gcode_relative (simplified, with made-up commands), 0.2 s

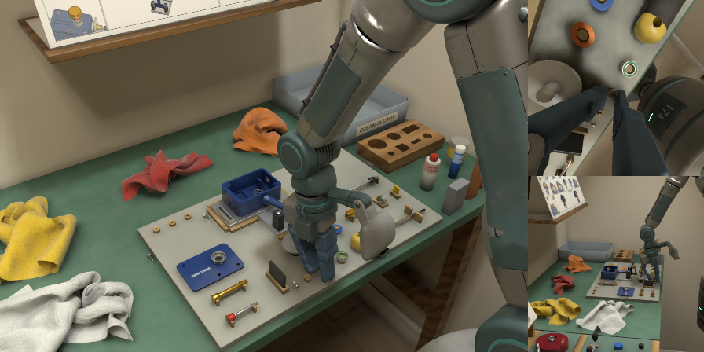R 385 -45 26, -23 -2 -97, -96 -14 23, 15. Base. Camera 13 436 695, 59 -53 -60, -66 -75 0

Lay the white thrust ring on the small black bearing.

G91 G1 X2.0 Y-0.5 Z8.9 A0.0 B0.0 C0.3 S13.8
